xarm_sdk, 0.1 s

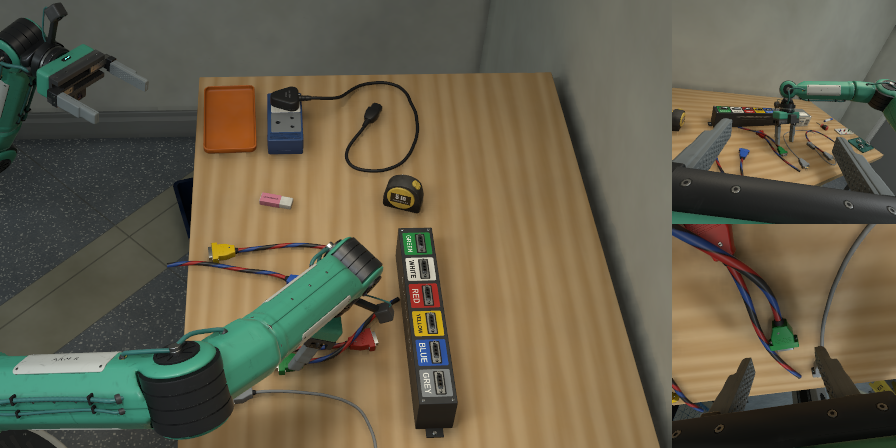R 583 -396 60, -35 23 -91, -54 -84 -1, 66. L 530 12 324, 33 -94 -7, -93 -34 16, 110. Camera 27 -1163 1429, 42 51 -75, 79 -62 2
right.set_servo_cartesian([583.1, -395.7, 60.5, -179.6, 24.5, -32.3])
right.set_gripper_position(508)
left.set_servo_cartesian([530.2, 11.7, 324.5, 114.4, -79.9, -4.6])
left.set_gripper_position(850)

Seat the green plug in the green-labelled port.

right.set_servo_cartesian([583.0, -395.4, 61.5, -180.1, 31.6, -32.5])
left.set_servo_cartesian([530.1, 11.8, 324.5, 114.0, -79.9, -4.2])
